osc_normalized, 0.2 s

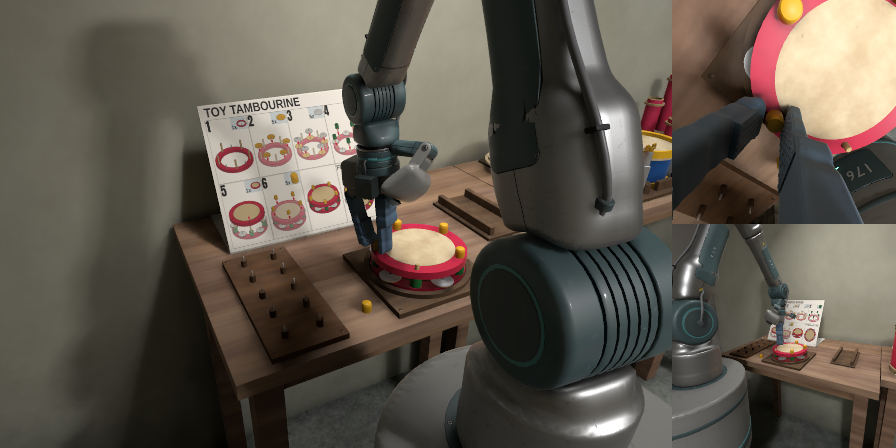R 434 12 68, -8 -6 -99, -79 -60 10, 19. Camera -230 273 491, 85 -23 -48, -27 -96 -1

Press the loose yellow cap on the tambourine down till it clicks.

[0.001, -0.004, 0.046, 0.005, -0.009, 0.000, 0.58]
